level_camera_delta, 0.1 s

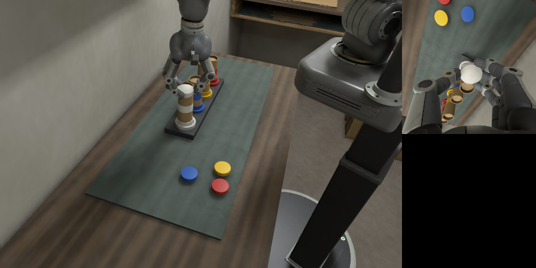R -16 487 745, -5 100 -1, -100 -5 -8, 43, tips 0 -29 174, 30 19 175, 0 38 179, -30 21 176. Base. Camera 720, 3 67 74, 100 -5 0

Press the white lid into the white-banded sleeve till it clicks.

R499497548500500500485t500524491i500497499m500471492r500493498 B500500500
